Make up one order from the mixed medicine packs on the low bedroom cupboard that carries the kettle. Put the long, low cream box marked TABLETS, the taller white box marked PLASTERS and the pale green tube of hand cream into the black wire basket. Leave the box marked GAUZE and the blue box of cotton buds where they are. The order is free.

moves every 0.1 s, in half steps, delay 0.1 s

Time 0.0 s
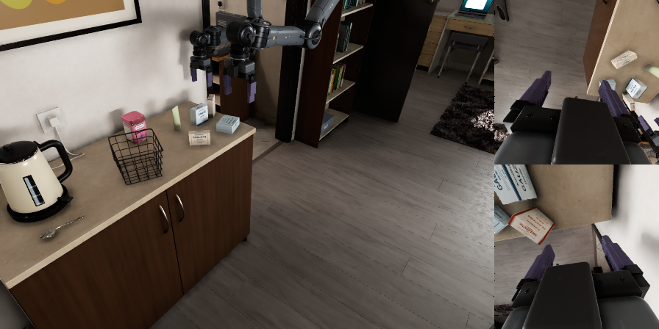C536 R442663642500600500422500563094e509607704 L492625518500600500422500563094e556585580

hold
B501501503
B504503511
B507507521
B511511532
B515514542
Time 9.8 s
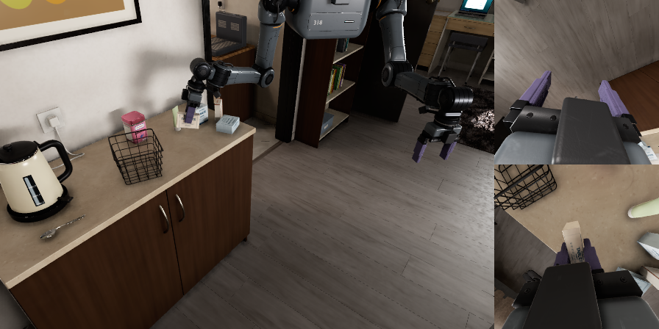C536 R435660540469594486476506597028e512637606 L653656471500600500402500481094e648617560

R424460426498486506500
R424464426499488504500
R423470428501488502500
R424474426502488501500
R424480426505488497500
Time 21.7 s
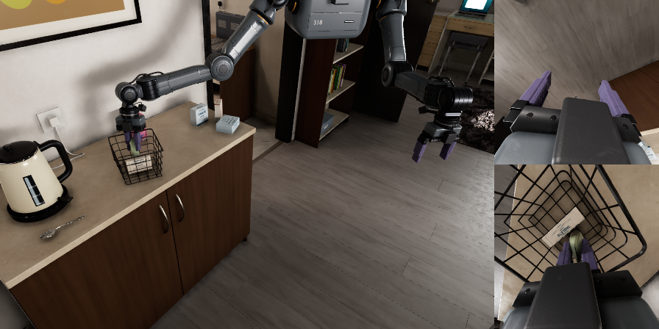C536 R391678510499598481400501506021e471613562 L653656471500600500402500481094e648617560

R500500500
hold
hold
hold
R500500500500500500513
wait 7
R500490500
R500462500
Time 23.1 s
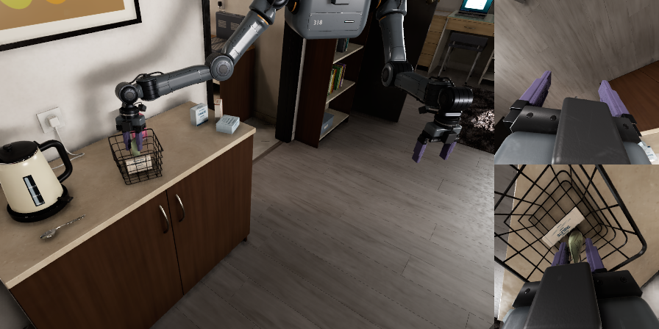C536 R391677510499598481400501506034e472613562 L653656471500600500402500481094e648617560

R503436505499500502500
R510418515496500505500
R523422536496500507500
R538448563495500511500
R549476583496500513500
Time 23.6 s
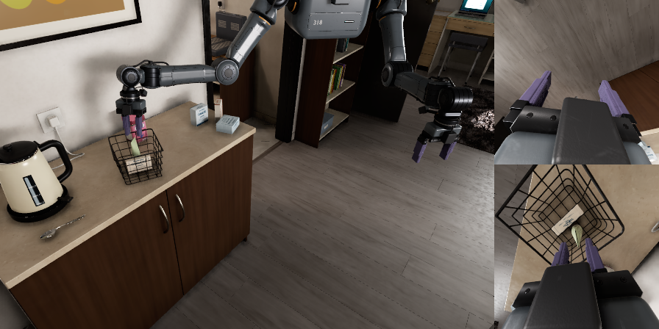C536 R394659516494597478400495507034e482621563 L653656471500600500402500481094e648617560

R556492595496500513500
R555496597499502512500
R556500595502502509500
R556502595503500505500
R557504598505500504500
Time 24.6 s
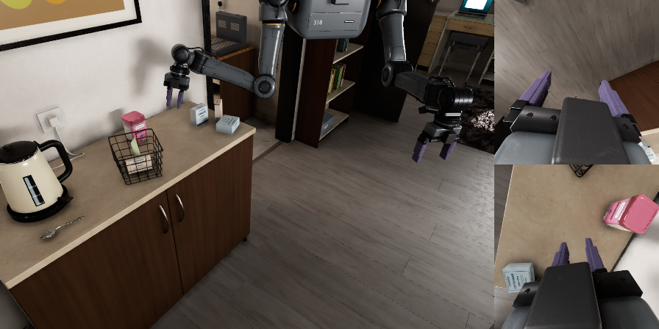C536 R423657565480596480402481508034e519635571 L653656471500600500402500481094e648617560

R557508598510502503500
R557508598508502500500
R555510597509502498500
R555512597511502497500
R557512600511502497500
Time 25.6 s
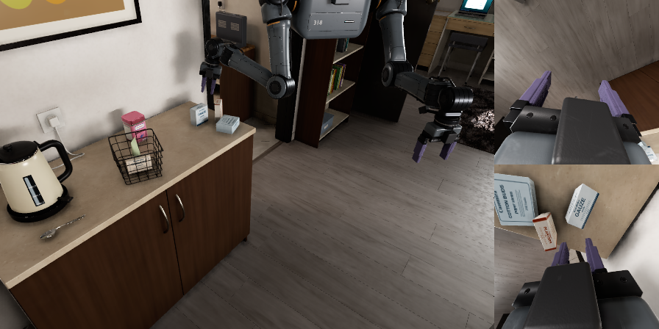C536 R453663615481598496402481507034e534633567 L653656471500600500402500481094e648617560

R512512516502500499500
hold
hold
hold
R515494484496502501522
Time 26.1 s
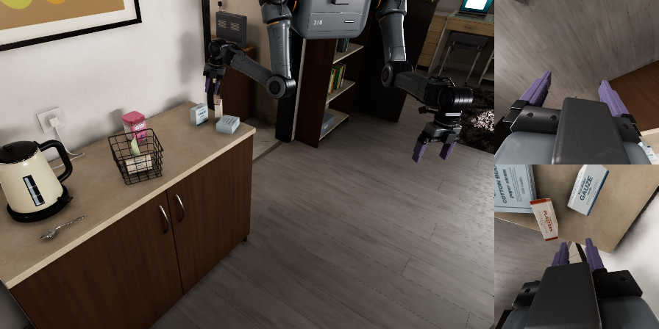C536 R456665620481598498402481507034e535633567 L653656471500600500402500481094e648617560

R530486469491502502500e517482461
R537484459487500501500e523478457
R539490459486500498500e513476454
R530504469487500496500e504482464
R518516480489500495500e505494489
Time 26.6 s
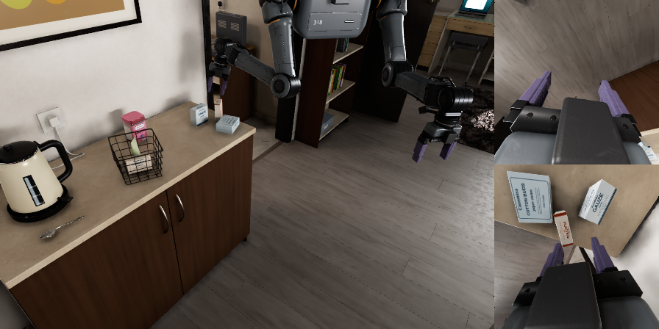C536 R463663612481598490402482509056e538629557 L653656471500600500402500481094e648616560

R509514492e506500502
Re503502503
hold
hold
R500520500498500493500
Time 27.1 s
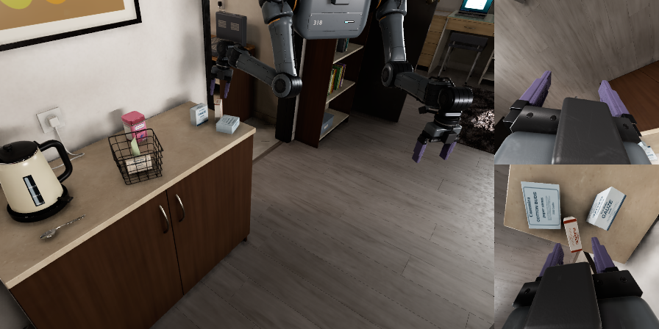C536 R466665610483597485402484510056e539628555 L653656471500600500402500481094e648617560

R499540498496498486500
R499548498496498486500
R500548500496500486500
R500542500498500487500
R500530500497500489500
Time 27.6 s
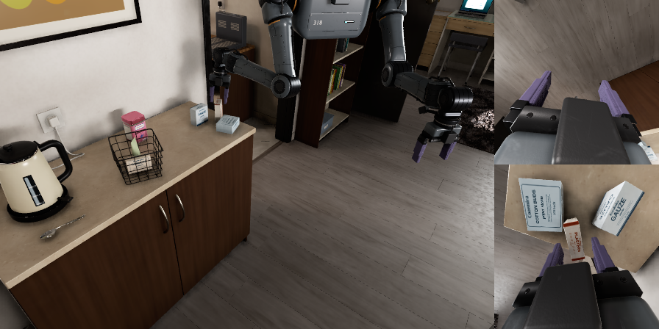C536 R466675609493598482401495510056e538631561 L653656471500600500402500481094e648617560

R500516500
R500504500
hold
hold
R500500500500500500463
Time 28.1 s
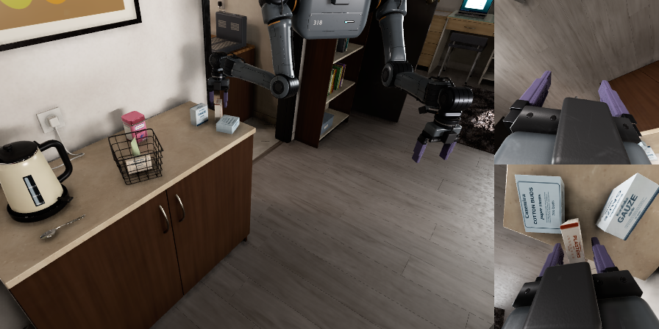C536 R466679609498598481400500510056e538632564 L653656471500600500402500481094e648617560

hold
hold
hold
hold
hold
hold
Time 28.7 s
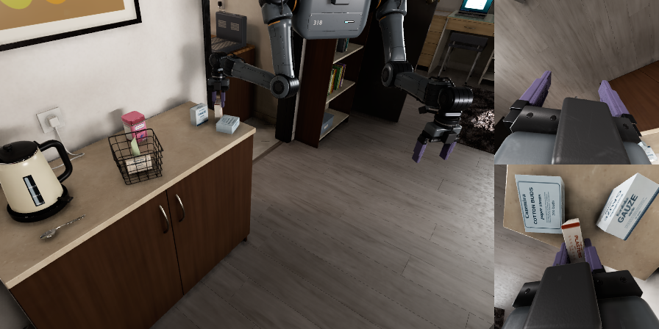C536 R466679609498598481400500510029e538632564 L653656471500600500402500481094e648617560

hold
R500496500501500502500
R501474498503502511500
R499448489505504520500
R494432465501510517500
R488430440497516512500
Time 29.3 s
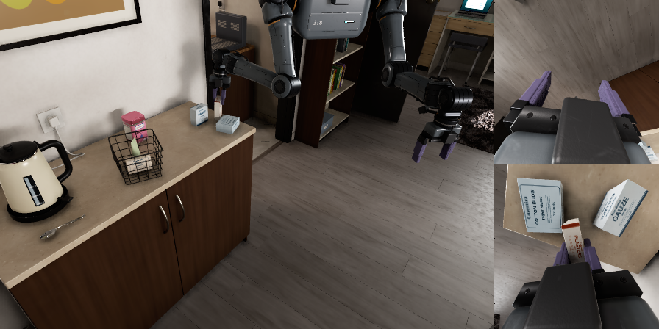C536 R466673608490598483401492511029e539629559 L653656471500600500402500481094e648617560

R480440424493518508500
R473452413490522505500
R466460407488522507500e531490501
R461464403487522511500e521484485
R458468400484524512500e512480472
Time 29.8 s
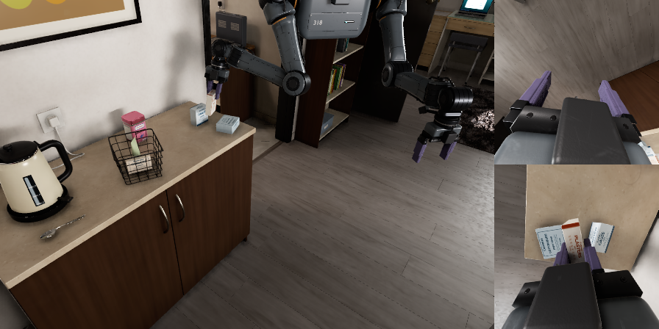C536 R459657585477595479407484532029e550625556 L653656471500600500402500481094e648617560

R456472402482524513500e504482472
R453474403483522510500e495498494
R453476403484522504500e479516515
R450476406485522500500
R448478406484522497500
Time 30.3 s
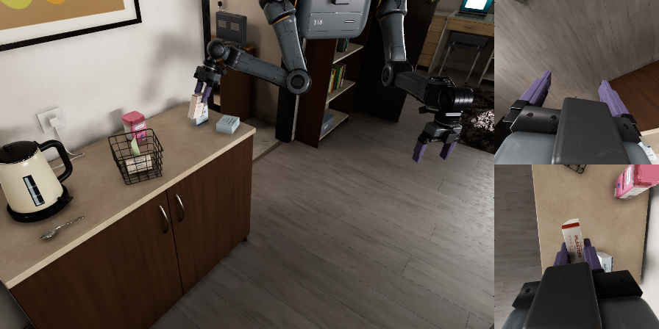C536 R447649559465590473417484554029e547628560 L653656471500600500402500481094e648617560

R448480406487520496500
R448480406487520496500
R448482408488522497500
R447484410489522495500
R445484411492520493500
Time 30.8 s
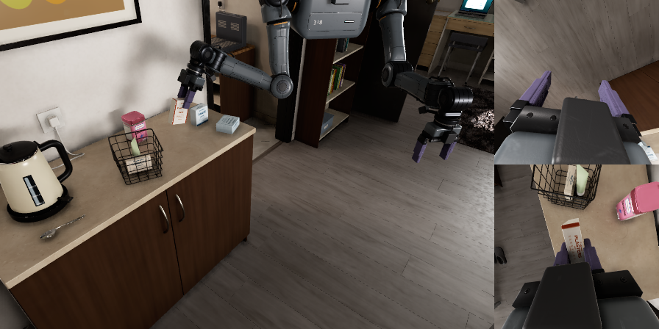C536 R433644533462588471430494571029e525636574 L653656471500600500402500481094e648616560

R443484411492520493500
R441486414494522492500
R439488416496522491500
R437488417498520491500
R435492421501520490500
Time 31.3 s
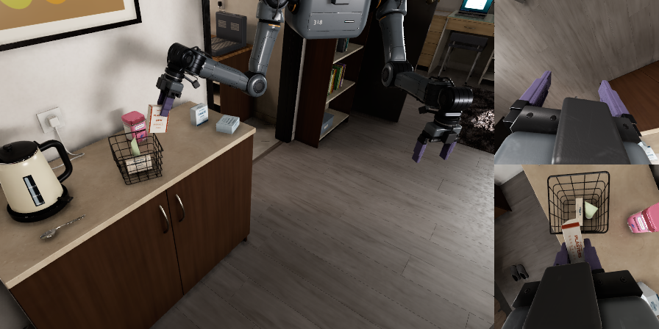C536 R418640509464590474446502584029e497631571 L653656471500600500402500481094e648617560

R437500430501516490500
R441506439503510490500
R455520460504506495500
R470526481
R485522496
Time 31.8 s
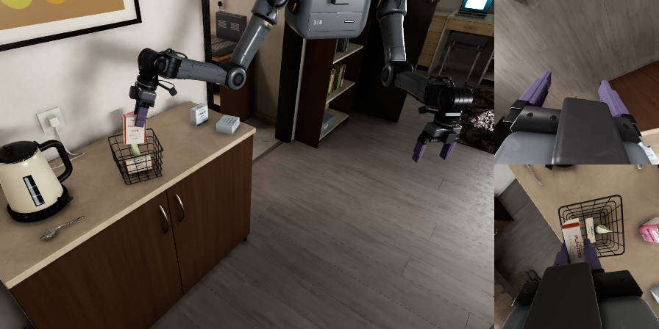C536 R404641494468593480455504589029e482622564 L653656471500600500402500481094e648617560

R494508500501500498500
hold
R498498499500500500500
R500504500500500500500
R500526500506500493500
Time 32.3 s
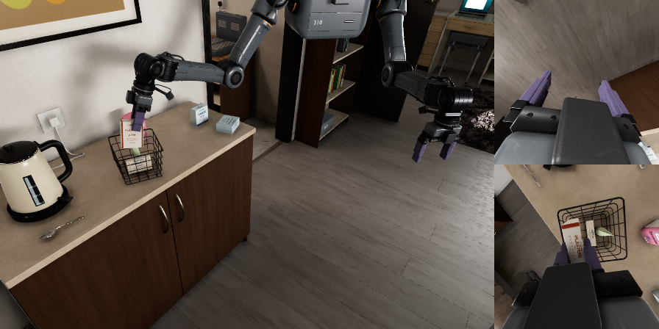C536 R402644493469593480456504590029e481621563 L653656471500600500402500481094e648617560

R500552500512500487500
R500570500516500482500
R502582501516500482500
R500582500510500488500
R500578500
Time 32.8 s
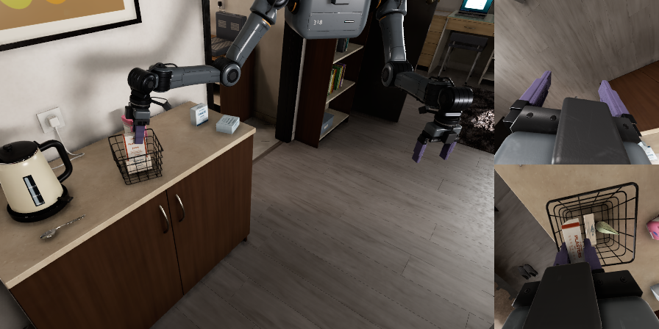C536 R402659493481598490456500590029e477616560 L653656471500600500402500481094e648617560

R499568502
R502554501
R500538500
R500528500
R500514500
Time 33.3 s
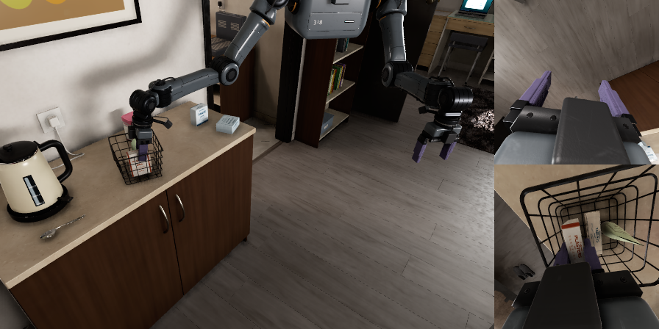C536 R403676493483598492456500590029e476616561 L653656471500600500402500481094e648617560

R500504500
hold
hold
R500502500500500500513
hold
hold
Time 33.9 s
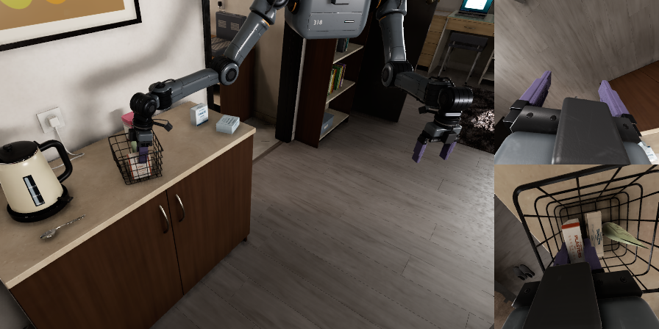C536 R402678493483598492456500590034e476616561 L653656471500600500402500481094e648616560

hold
hold
hold
R500486500
R500462500498500501500
R502440501494500505500
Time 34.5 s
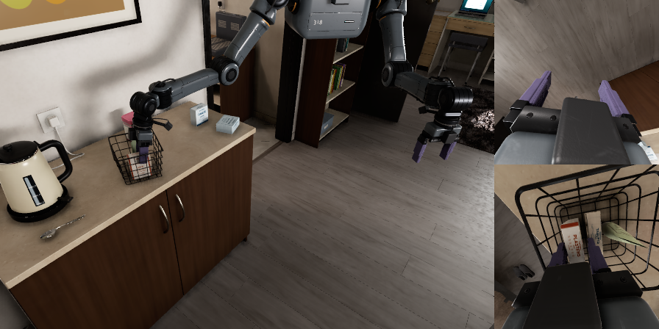C536 R402674493482598491456500590042e476616561 L653656471500600500402500481094e648617560

R505424506494500505500
R518424516492500506500
R538434528487500509500
R552450542487498511500
R555456547487498509500
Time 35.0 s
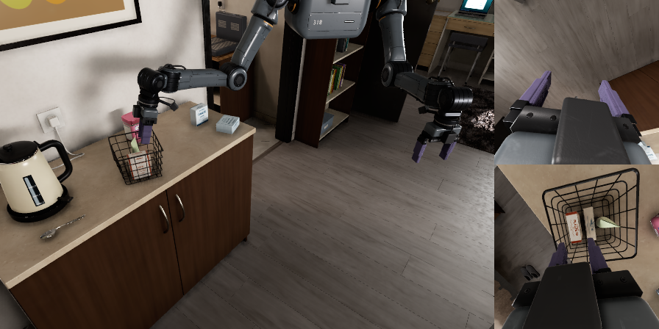C536 R408657498476595482456505589042e484623565 L653656471500600500402500481094e648616560

R545458538490500505500
R531458523496500501500
R515468513
R505484504
hold
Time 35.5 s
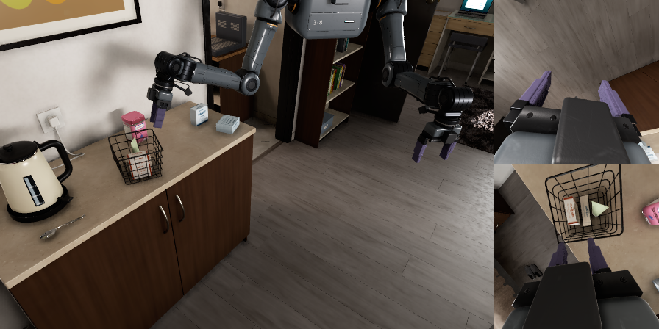C536 R417646505472593476455509589042e497630569 L653656471500600500402500481094e648616560

hold
hold
hold
hold
hold
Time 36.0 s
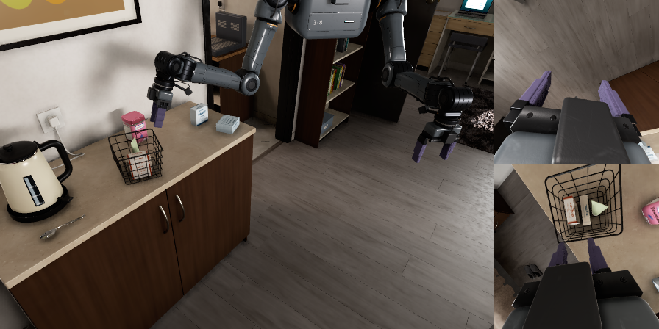C536 R417647505473593477455509589042e497630568 L653656471500600500402500481094e648617560

hold
hold
hold
hold
hold
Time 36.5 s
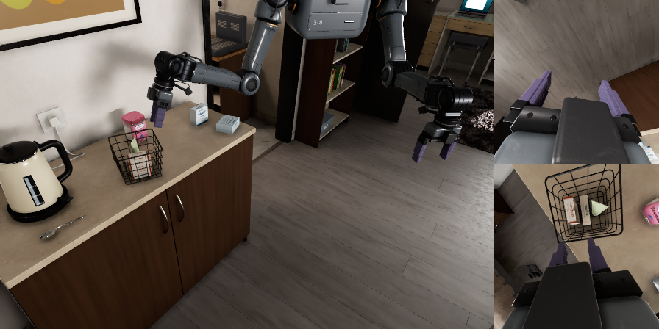C536 R417647505473593477455509589042e497630568 L653656471500600500402500481094e648617560

done
